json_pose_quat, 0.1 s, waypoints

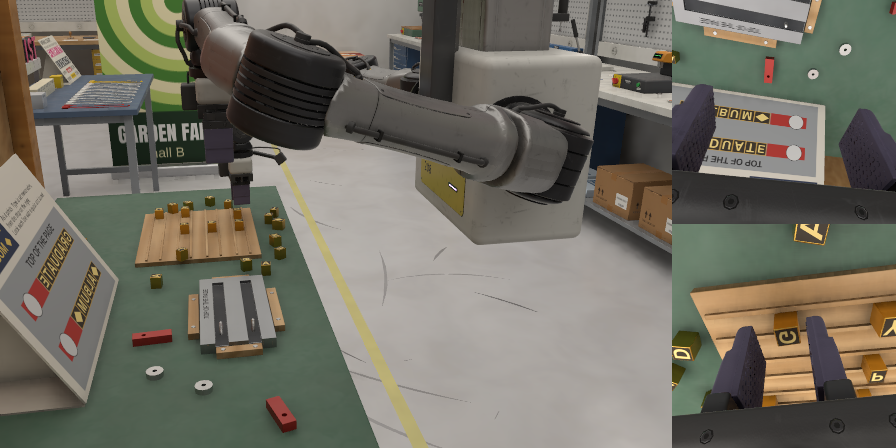R 394 -554 63, 0 0 -100, -7 100 0, 34. L 448 22 323, 0 0 -100, 0 100 0, 94. Base. Camera 464 1016 551, -18 -92 -34, -98 19 0
{"right": {"position": [0.394, -0.554, 0.063], "rotation": [0.001, 0.033, -0.999, -0.001], "gripper": 0.034}, "left": {"position": [0.448, 0.022, 0.323], "rotation": [0.000, 0.000, -1.000, 0.000], "gripper": 0.094}, "base": [0.000, 0.000, 0.000]}

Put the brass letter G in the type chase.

{"right": {"position": [0.393, -0.554, 0.049]}, "base": [0.001, 0.000, 0.000]}
